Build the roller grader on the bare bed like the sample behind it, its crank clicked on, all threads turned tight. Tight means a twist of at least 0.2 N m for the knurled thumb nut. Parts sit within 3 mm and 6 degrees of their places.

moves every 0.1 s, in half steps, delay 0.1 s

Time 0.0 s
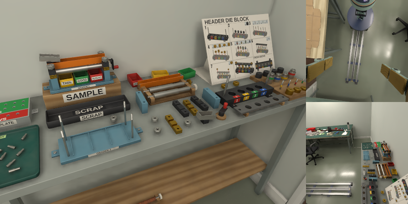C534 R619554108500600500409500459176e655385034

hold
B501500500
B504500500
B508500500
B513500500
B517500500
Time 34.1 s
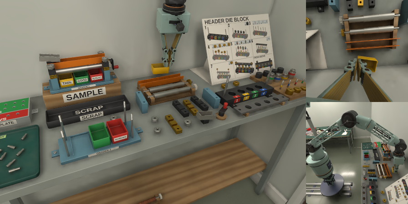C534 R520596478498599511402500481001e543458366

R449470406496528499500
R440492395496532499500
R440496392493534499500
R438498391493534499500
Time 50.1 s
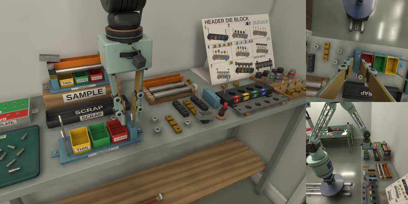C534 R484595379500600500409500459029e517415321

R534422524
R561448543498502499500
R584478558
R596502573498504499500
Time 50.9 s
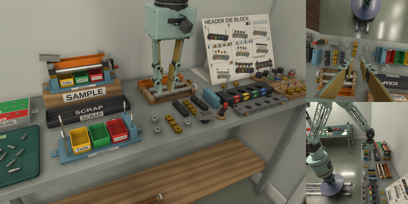C534 R515583402499600498407499462029e538411325

R603516573504504498500
R601518572
R601518572502504497500
R595516570
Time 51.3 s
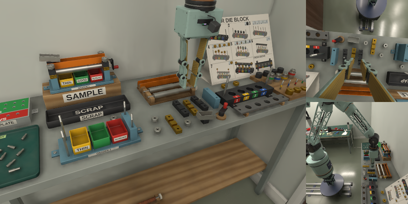C534 R537586418499600498407498464029e551417336

R589514565504504495500
R576514552
R561512543
R542508531504502498500
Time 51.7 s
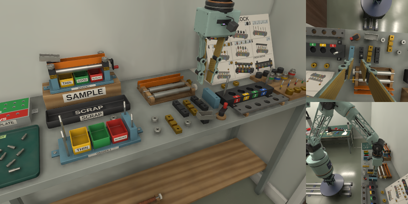C534 R555589431499600498406499466029e561424344

R527504521
R514502508
hold
hold
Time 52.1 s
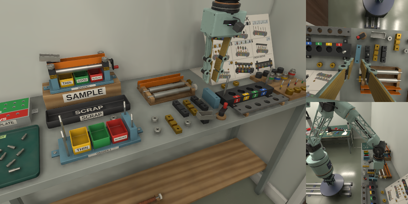C534 R560590434499600499406499467029e565427347

hold
R500522500501500498505
R497540500
R497550500
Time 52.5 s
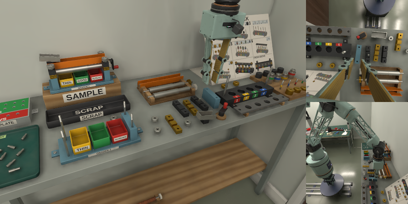C534 R560593434500600500406500467032e564427347

R498542499
R500532500
R500524500
hold
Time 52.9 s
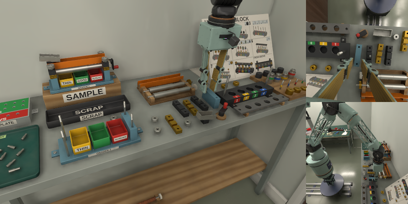C534 R559601434500600500406500467034e564432351

R500502500
hold
hold
R500500500500500500478
hold
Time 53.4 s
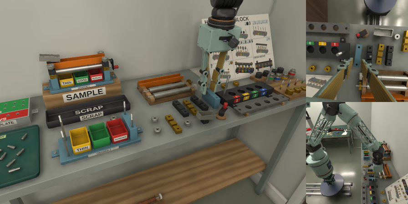C534 R559602434500600500406500467034e564433352

hold
hold
hold
hold
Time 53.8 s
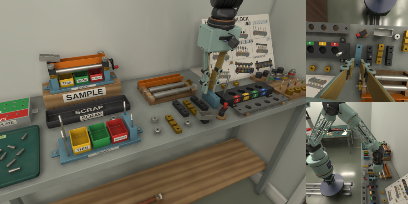C534 R559602434500600500406500467021e564433352

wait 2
R500468500
R498434499
R489402494
R476396489
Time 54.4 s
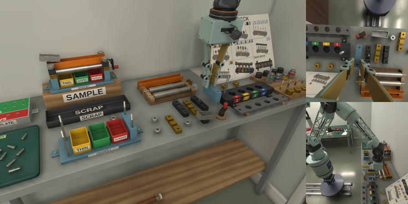C534 R559593434500600501406500467021e564429349

R451410472497498500500
R425436459
R404466450497498500500
R393484442
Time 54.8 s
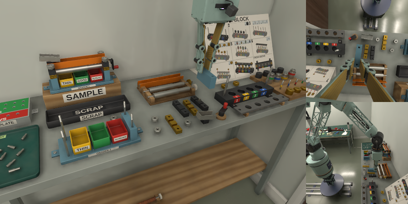C534 R547576427500600502406501466021e559417337

R392494440497498500500
R395494440497496500500
R393494439
R392494440498498503500
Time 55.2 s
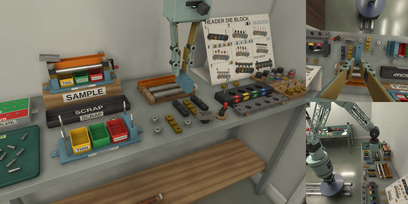C534 R523574414501600502407502464021e546412328

R392494440
R392494440498498503500
R392496440
R393494442496498502500
